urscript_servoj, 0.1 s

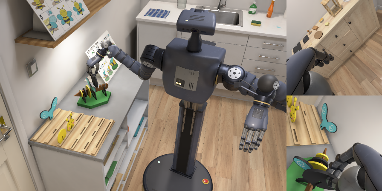R joints -35 20 101 104 64 -93 -37, 35 -670 213, 3 -4 -100, 83 -55 5, 2, tips 15 37 124, 24 53 125, 6 54 125, -10 42 56, -22 42 51. L joints 56 79 -17 125 83 -98 38, 422 358 457, 0 0 -100, -100 0 0, 96, tips 15 12 123, 21 -106 124, 4 -106 125, -13 -107 122, -28 -104 102. Torso joints 790. Base. Camera 1286 347 1223, -71 -36 -60, -46 89 2
servoj([-0.6128, 0.3425, 1.7619, 1.8179, 1.1250, -1.6174, -0.6372]) # right
rq_move(250) # right
set_thumb([0.015, 0.037, 0.124]) # right
set_index([0.024, 0.053, 0.125]) # right
set_middle([0.006, 0.054, 0.125]) # right
set_ring([-0.010, 0.042, 0.056]) # right
set_little([-0.022, 0.042, 0.051]) # right
servoj([0.9793, 1.3735, -0.2992, 2.1848, 1.4404, -1.7106, 0.6668]) # left
rq_move(0) # left
set_thumb([0.015, 0.012, 0.123]) # left
set_index([0.021, -0.106, 0.124]) # left
set_middle([0.004, -0.106, 0.125]) # left
set_ring([-0.013, -0.107, 0.122]) # left
set_little([-0.028, -0.104, 0.102]) # left
set_torso([0.790])
set_base([0.000, 0.000, 0.0000])

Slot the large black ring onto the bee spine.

servoj([-0.6002, 0.3321, 1.7520, 1.8139, 1.1073, -1.5988, -0.6272]) # right
rq_move(255) # right
set_thumb([0.016, 0.047, 0.120]) # right
set_index([0.022, 0.047, 0.123]) # right
set_middle([0.006, 0.049, 0.122]) # right
set_ring([-0.011, 0.042, 0.056]) # right
set_little([-0.021, 0.042, 0.051]) # right
set_base([0.000, 0.000, 0.0003])
